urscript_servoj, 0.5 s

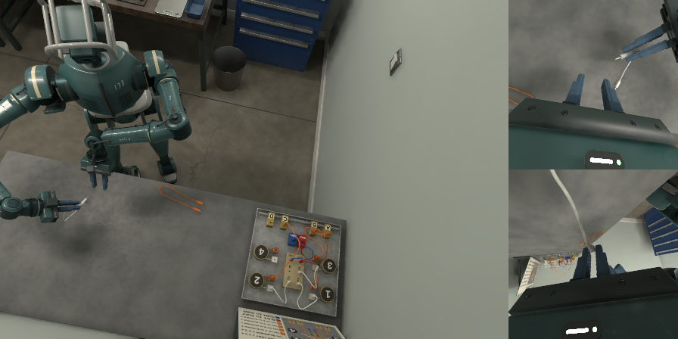R joints 87 62 -97 90 140 -65 97, 469 -211 945, -5 77 -63, -100 -7 0, 11. L joints 100 6 -96 107 66 -74 80, 423 -106 984, 49 -25 -84, -45 -89 0, 32. Torso joints 367. Base. Camera 990 211 2203, -36 23 -91, 29 95 12
servoj([1.5112, 1.0888, -1.6973, 1.5785, 2.4368, -1.1310, 1.7001]) # right
rq_move(230) # right
servoj([1.7536, 0.1051, -1.6786, 1.8738, 1.1469, -1.2979, 1.3972]) # left
rq_move(180) # left
set_torso([0.367])
set_base([0.000, 0.000, 0.0000])

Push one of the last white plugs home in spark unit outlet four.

servoj([1.6432, 1.0156, -1.6519, 1.5497, 2.3935, -1.1839, 1.9130]) # right
rq_move(255) # right
